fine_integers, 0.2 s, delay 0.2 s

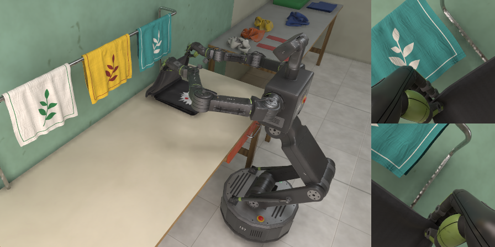R 709 -100 1060, 76 0 -65, 65 0 76, 2, tips 14 31 124, 21 48 125, 2 48 126, -13 48 122, -28 49 109. L 709 125 1062, 76 -10 -64, -63 8 -77, 2, tips 18 -34 125, 22 -52 126, 1 -50 126, -13 -47 122, -28 -49 110. Base. Camera -257 1442 1968, 41 -66 -63, -84 -55 3
70875,-10028,105969,17007,17069,7881,212,1351,3113,12366,2080,4807,12491,210,4842,12600,-1274,4816,12206,-2785,4891,10930,70858,12508,106152,-15990,18279,-8582,172,1845,-3399,12458,2215,-5154,12607,143,-4988,12644,-1289,-4726,12211,-2782,-4934,10962,0,0,0

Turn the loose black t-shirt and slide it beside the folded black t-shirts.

70520,-10026,106957,17382,17445,7469,0,1933,6756,10674,1853,2676,11392,543,3665,11912,-1241,4734,12116,-2786,4940,10925,70502,12481,107126,-16363,18638,-8239,0,1991,-7300,10463,1807,-2726,11425,552,-3659,11882,-1276,-4755,12184,-2781,-5010,10957,3,9,-1
